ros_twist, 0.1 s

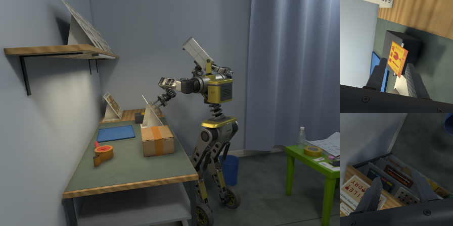R 501 -327 318, 37 -7 -93, -92 -18 -35, 54. L 594 147 130, 44 75 -50, -25 -43 -87, 35. Base. Camera -1126 1330 556, 76 -61 -23, -63 -77 -6

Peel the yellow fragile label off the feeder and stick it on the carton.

right_twist: {linear: {x: 0.000, y: 0.000, z: 0.000}, angular: {x: 0.00, y: 0.00, z: 0.00}}
right_gripper: {position: 0.054}
left_twist: {linear: {x: 0.051, y: 0.085, z: -0.096}, angular: {x: 0.00, y: 0.00, z: 0.00}}
left_gripper: {position: 0.035}
cmd_vel: {linear: {x: 0.000, y: 0.000}, angular: {z: 0.00}}
